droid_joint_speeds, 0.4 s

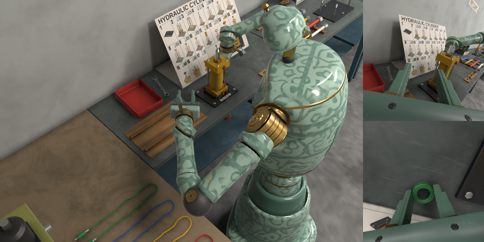R joints 82 74 -97 108 -125 83 5, 415 -402 21, 0 0 -100, -11 99 0, 36. L joints 49 57 -60 128 -74 10 -49, 434 52 235, 35 -94 -3, -94 -35 0, 44. Torso joints 309. Base. Camera -29 1064 1271, 30 -61 -73, -92 -40 -4

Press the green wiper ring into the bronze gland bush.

[0.55, 0.09, 0.05, 0.30, 0.03, 0.67, -0.14, 1.00, -0.01, -0.01, 0.01, -0.01, 0.00, 0.01, -0.01, 0.60, 0.001, 0.000, 0.000, 0.000]
